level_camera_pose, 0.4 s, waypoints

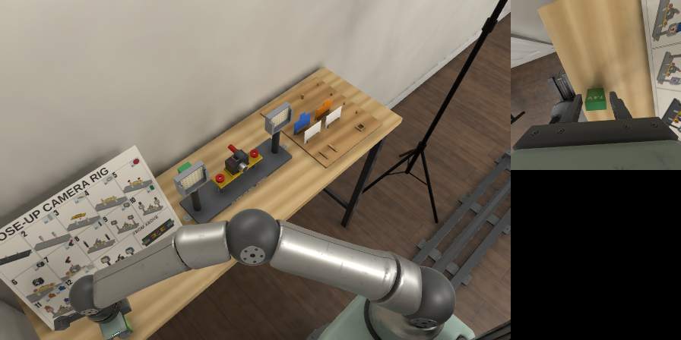R -325 1011 251, 0 100 0, -49 0 87, 51. Base. Camera 1060, 1 82 58, 100 -1 0
R419753313500600500451500587051 B500500500

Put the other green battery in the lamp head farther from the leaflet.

hold
